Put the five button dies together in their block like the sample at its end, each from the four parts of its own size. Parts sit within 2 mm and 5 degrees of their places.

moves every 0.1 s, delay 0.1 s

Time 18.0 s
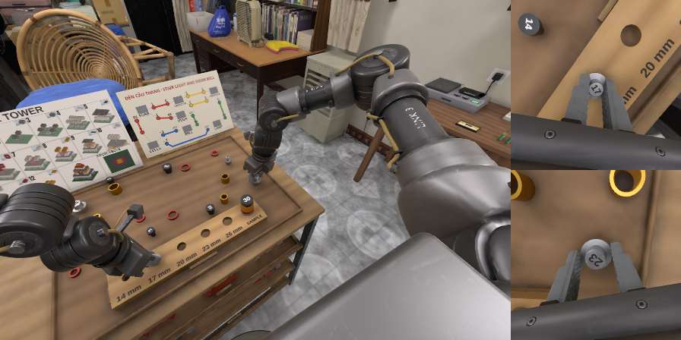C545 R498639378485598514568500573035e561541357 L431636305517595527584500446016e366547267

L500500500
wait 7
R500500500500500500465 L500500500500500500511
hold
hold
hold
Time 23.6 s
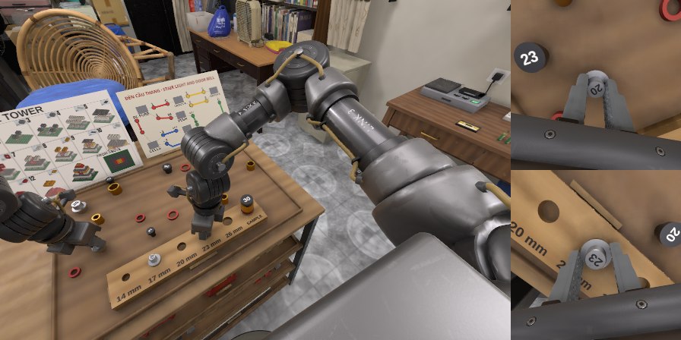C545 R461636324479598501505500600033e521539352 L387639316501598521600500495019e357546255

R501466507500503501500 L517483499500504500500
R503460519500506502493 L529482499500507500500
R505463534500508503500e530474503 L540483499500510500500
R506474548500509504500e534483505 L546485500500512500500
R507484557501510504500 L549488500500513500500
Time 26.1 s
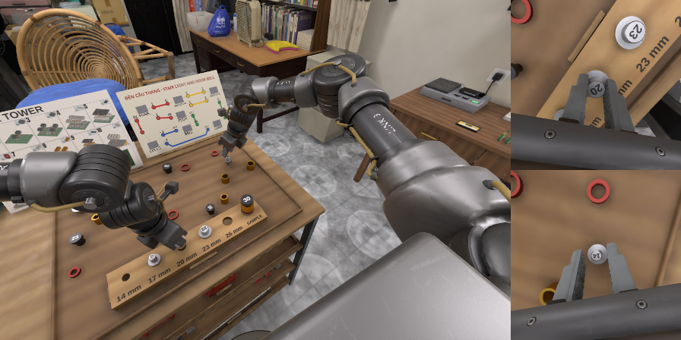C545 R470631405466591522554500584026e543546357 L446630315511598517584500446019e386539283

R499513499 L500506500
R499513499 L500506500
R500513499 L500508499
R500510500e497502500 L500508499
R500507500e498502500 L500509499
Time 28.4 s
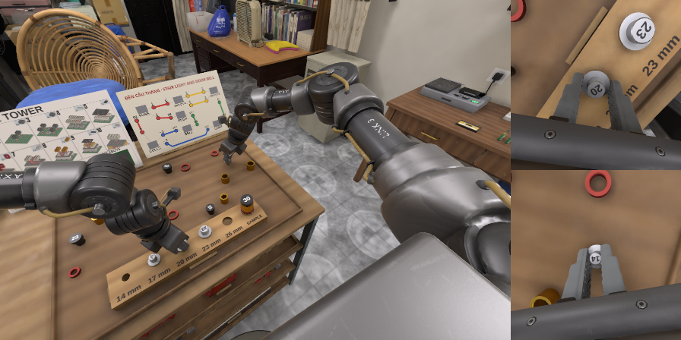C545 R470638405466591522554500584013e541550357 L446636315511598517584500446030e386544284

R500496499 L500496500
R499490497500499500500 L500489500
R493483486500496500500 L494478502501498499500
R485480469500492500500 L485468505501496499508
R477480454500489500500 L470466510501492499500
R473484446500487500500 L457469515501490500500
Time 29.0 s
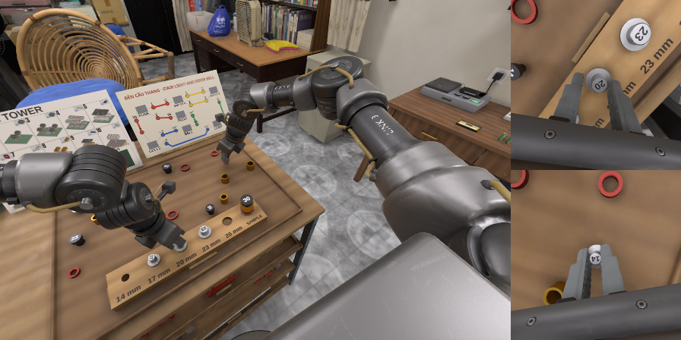C545 R467634399465591520550500587013e542546357 L444629315511598518585500448034e383539281

R471488442500485500500 L446477519501489500500
R471492441500484500500 L442484521502489499500
R472493441500483500500 L440489522502488499500
R472493441499483500500 L440492522502487499500e479497478
R471494441499483500500 L441494522502487500500
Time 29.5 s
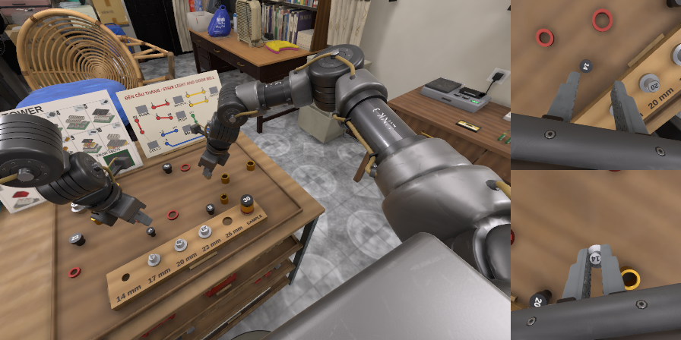C545 R454628373461591512528499596013e538541356 L420618325509597522593500464038e371533270

R471495440499483500500e473492493 L440496523502487500500
R472497441500483500500e469493491 L440499522502487500500
R472497441500483500500 L439502522502487500500
R472498441500483500500 L440504522502487500500
R472498442500483500500 L441506522502488500500
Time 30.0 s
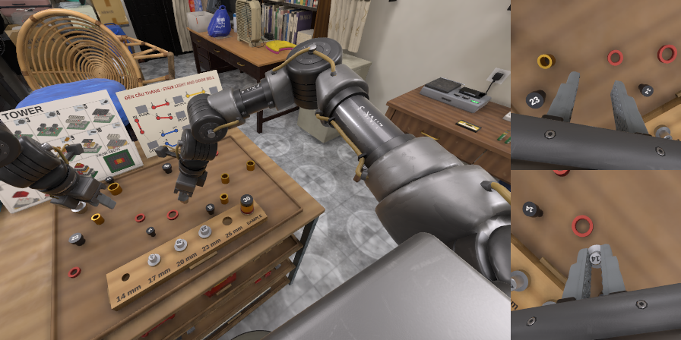C545 R442626348459591501503500600013e525538353 L395617334505596526598499482038e365534263

R472499441500483500500 L442510522502488501500
R472499442500484500500 L442514521502488501500
R471500440499484500500 L446520520503488501500
R472501442499485500500 L452526518502490501500
R473504443500486500500e462502476 L465527513502492501500
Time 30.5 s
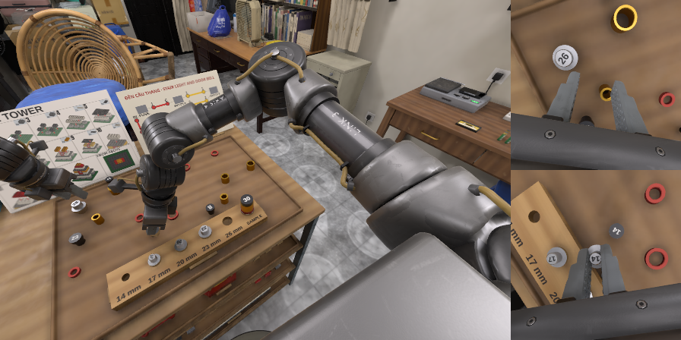C545 R427626317461592489473500596013e507538345 L364622346499596529600499504038e366540266

R475505447500487501500e463502474 L480523508501495501500
R480508458500490501500 L493515504501497500500
R488509473500493500500
R495508487 L501502501
R499504496
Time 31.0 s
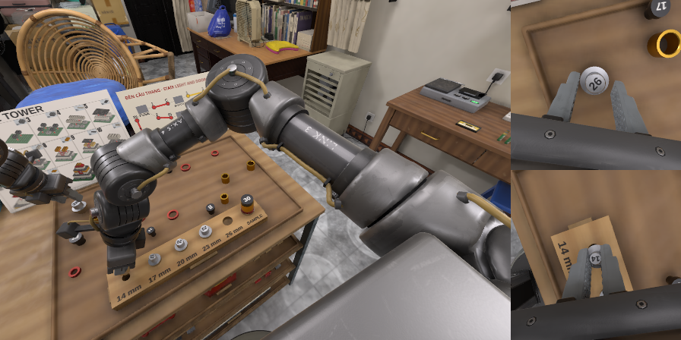C545 R416629295464591482455500589013e491540335 L354631350497595531599499512038e369548270

hold
hold
hold
R500502500 L500503499
R500505500 L501508499
R500507500 L501512499
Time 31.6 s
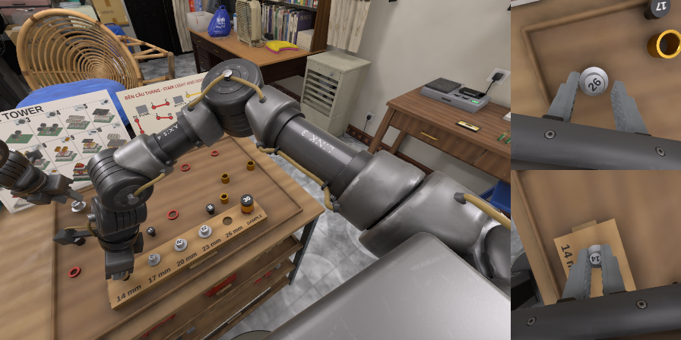C545 R415630294464591482454500589013e490541334 L354632350497595531599500512038e368548270

R500506501 L500514500
R500507500 L500512500
R500508500 L500510500
R500508500 L501506500
R500506500 L500504500
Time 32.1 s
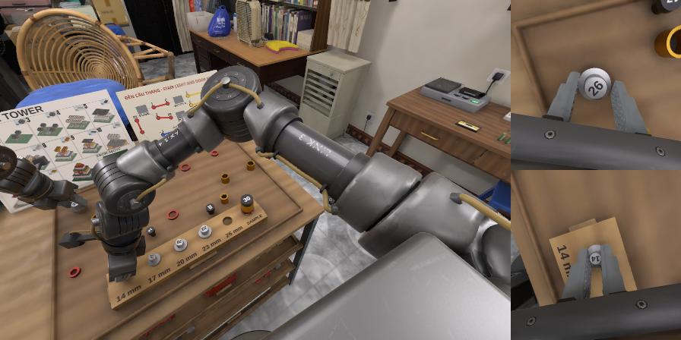C545 R415634294464592482454500589013e490544334 L354638350497595531599500512038e369552270

R501504500
L500501500
hold
hold
hold
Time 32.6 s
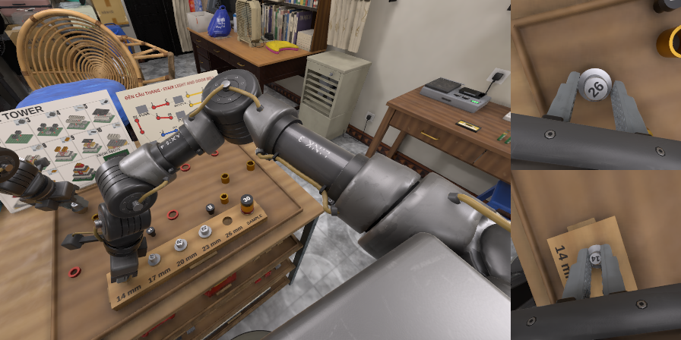C545 R415635294464591482455500589013e490545334 L354639350497595531599500512038e369553270

R500501500500500500511 L500499500500500501462
hold
L500499500500500500500
hold
hold
hold
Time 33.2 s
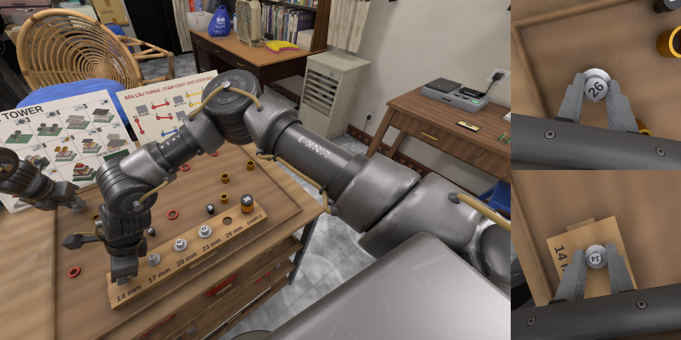C545 R415635294464591482455500589024e490545334 L354638350496595531599500512025e369553270

R501496500 L501497500
R501489500 L502491500
R502481507500502500500 L510483499500502500500
R506476520500505500500 L524476497500505500500
R511476536500510501510 L540474495500507500500
R516481550500513501500 L552477494500508500500
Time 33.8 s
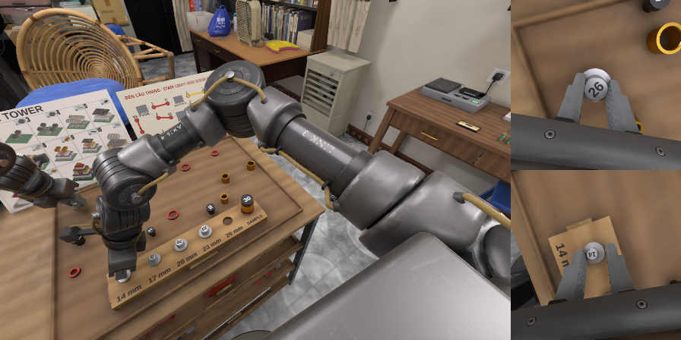C545 R416630297463591482457500590024e492541336 L358634349497595531600500510025e368549269

R518487558499515501520 L558484494500509500500e499483497
R519491562499516501500 L560489493500509500500
R519493563500517501500 L561491493500510500500
R519494563500517501500 L561493493500510499500
R519495563500518501500 L561493493500510499500
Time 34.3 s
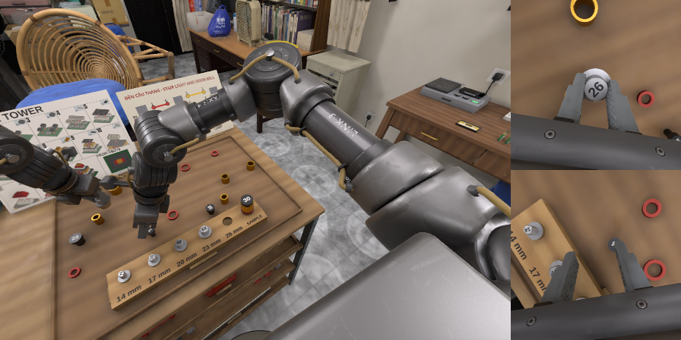C545 R424624323458591491480500598044e508538346 L384627346501595531600501496025e367542268

R519497563500518501500 L560495493500510500500
R519498563500518501500 L561496493500511500500
R519499563501518502500 L561497493500511500500
R520499563501519502500e520500507 L560498493499511500500
R520500564501519501500e518502506 L561499493500510500500e525496520
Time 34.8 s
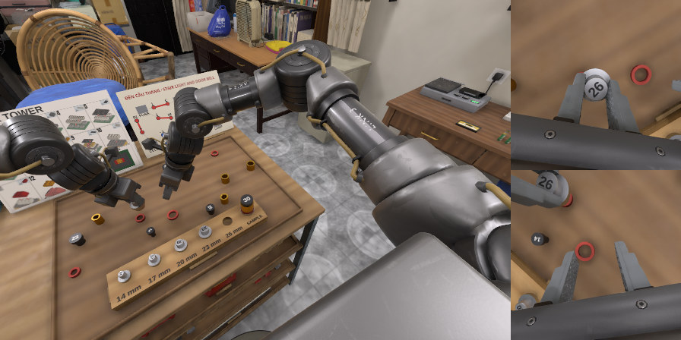C545 R433622353456590504509500600044e522539352 L413625342506595531598500479025e374540274

R519500563500519501500e514504505 L560499493500510499500e527497520
R519502563500518501500e511507504 L561500492500510499500e530497521
R519503563501518501500 L561501492500511499500
R519504563501518501500 L561502493500510500500
R520505562501518501500 L560502493500510500500
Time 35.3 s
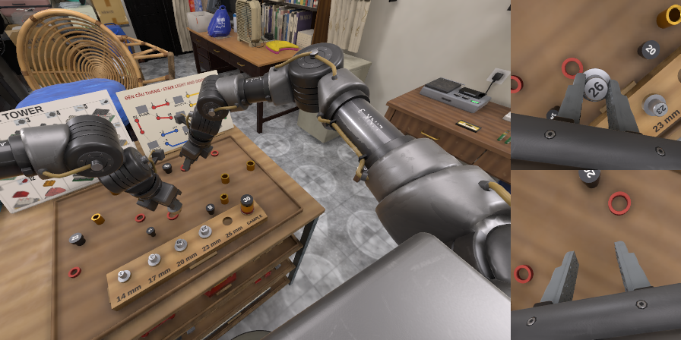C545 R443623383457589517538501592044e528541354 L441625339512595529593500462025e387539284

R520507563501517501500 L560503493500509500500
R519510560502516501500 L558505493500509500500
R517513557502515501500 L555508493500508500500
R513514545501512501500 L543509495500506500500
R509515530501508501500 L528510496500504499500
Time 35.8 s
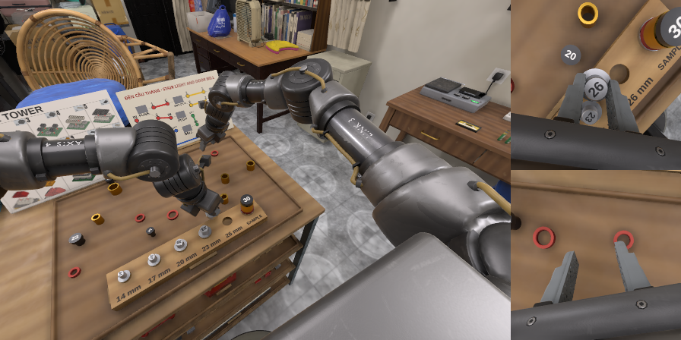C545 R451626410462588528560500580044e524548354 L466627336515595527587500450025e406541293

R504512514501505500500 L512508498
R500506505 L504504498
hold
hold
hold
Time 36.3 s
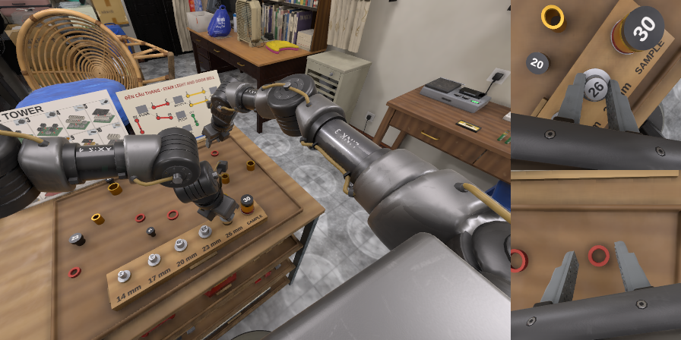C545 R455631421465588533568500573044e519554352 L477630334517595526584499446025e411544295

R500507500 L500502500
R499515499 L499505500
R499523498 L500506500
R499524499 L500506500
R500522500 L500507500
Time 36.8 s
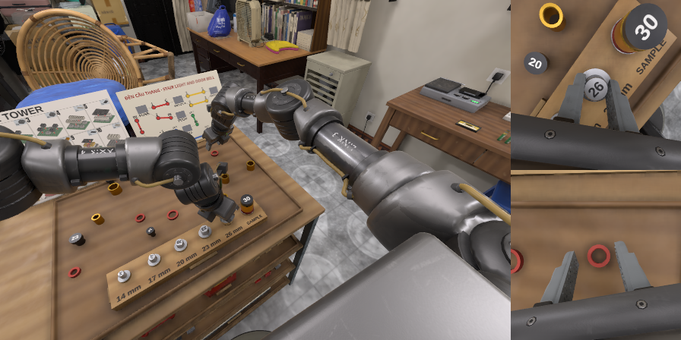C545 R454634420465588533568500573044e518557352 L476632334517595526584499446025e411545295

R500518500 L500508499
R500512500 L500507499
R500508499 L500506499
hold
hold
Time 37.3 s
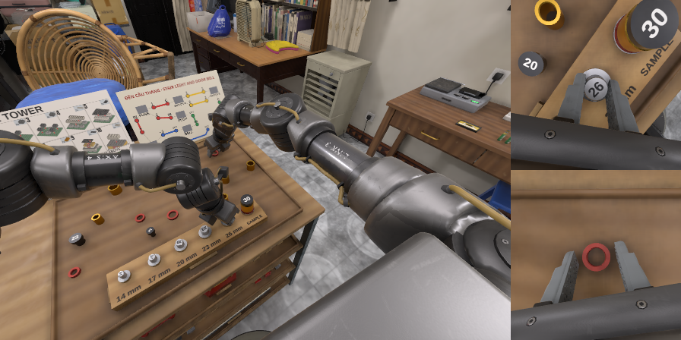C545 R454643420465588533568500573044e516563350 L477635334517595526584500446025e412548295

hold
L500499500500500500500
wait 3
R500500500500500500460 L500500500500500500511
R500500500500500500460
R500500500500500500460
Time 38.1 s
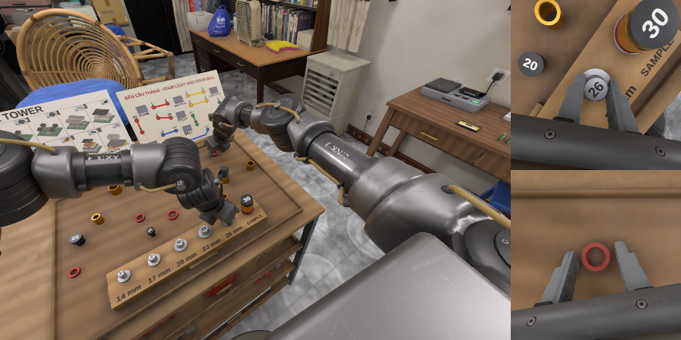C545 R454644420465588533568500573044e516563350 L477635334517595526584500446025e412548295

R499500499500500500490
R500499499500500500490
R500495498500499500490 L500495500
R500488497500498500500 L499488499
R498482483500495500500 L492478497499497501500
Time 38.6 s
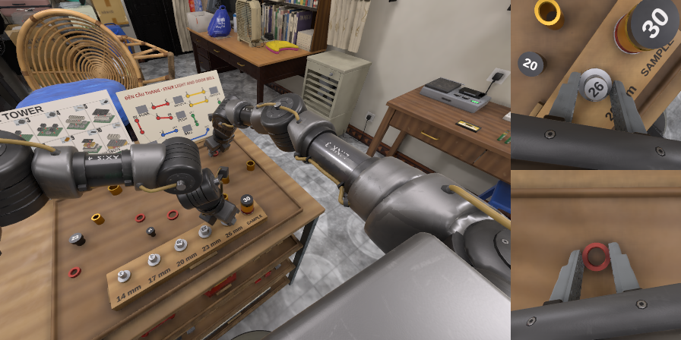C545 R454644420465588533568500573031e516563350 L477636334517595526584500446036e412548295

R497479467500492500500 L483471493499493501503
R496480450500489500500 L466471488498489501500
R496483442499487500500 L452478482497485501500
R495487438499486500500 L441487479496483502500
R495489438499485500500 L439493478496482502503
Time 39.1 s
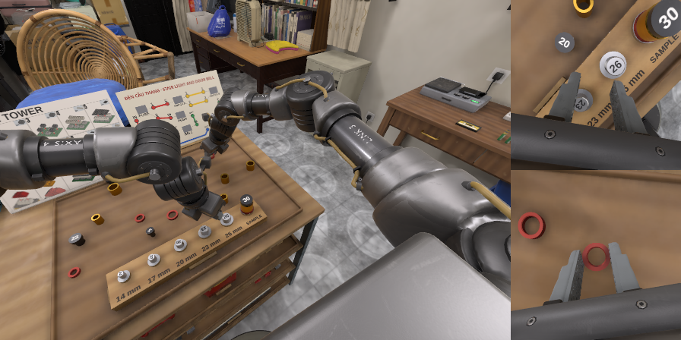C545 R453635404461587528558499582031e530552355 L465624331512596526590500457036e402539291

R495491436499484500500 L438498478496482501503
R496492437499484500500 L439500478496481501503e458494474
R495493436500484500500e506487500 L438502478495480501500
R495494436500484500500e504490500 L437503477495480501500
R495495436499484500500e499492499 L439506477495481500500e464493469
